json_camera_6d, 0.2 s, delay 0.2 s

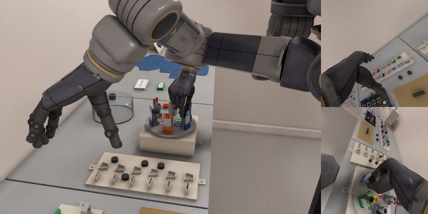R 83 16 1025, -1 90 44, -51 37 -77, 14, tips 15 25 124, 16 64 126, 6 45 62, -10 41 56, -23 41 51. L -129 49 467, -1 90 44, 98 9 -16, 96, tips 15 12 123, 21 -106 124, 4 -106 125, -13 -107 122, -28 -104 102. Base. Camera 612, 1 -90 -44
{"right": {"position": [0.083, 0.016, 1.025], "rotation": [0.860, 0.233, -0.454, -0.510, 0.374, -0.775], "gripper": 0.014, "thumb": [0.015, 0.025, 0.124], "index": [0.016, 0.064, 0.126], "middle": [0.006, 0.045, 0.062], "ring": [-0.010, 0.041, 0.056], "little": [-0.023, 0.041, 0.051]}, "left": {"position": [-0.129, 0.049, 0.467], "rotation": [0.182, -0.433, 0.883, 0.983, 0.090, -0.159], "gripper": 0.096, "thumb": [0.015, 0.012, 0.123], "index": [0.021, -0.106, 0.124], "middle": [0.004, -0.106, 0.125], "ring": [-0.013, -0.107, 0.122], "little": [-0.028, -0.104, 0.102]}, "base": [0.000, 0.000, 0.000]}

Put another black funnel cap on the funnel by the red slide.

{"right": {"position": [0.078, -0.003, 1.012], "rotation": [0.841, 0.252, -0.479, -0.541, 0.363, -0.758], "gripper": 0.025, "thumb": [0.015, 0.019, 0.124], "index": [0.015, 0.074, 0.126], "middle": [0.006, 0.044, 0.071], "ring": [-0.010, 0.040, 0.064], "little": [-0.021, 0.040, 0.056]}, "left": {"position": [-0.129, 0.049, 0.467], "rotation": [0.182, -0.433, 0.883, 0.983, 0.091, -0.159], "gripper": 0.096, "thumb": [0.015, 0.012, 0.123], "index": [0.021, -0.106, 0.124], "middle": [0.004, -0.106, 0.125], "ring": [-0.013, -0.107, 0.122], "little": [-0.028, -0.104, 0.102]}, "base": [0.000, 0.000, 0.000]}
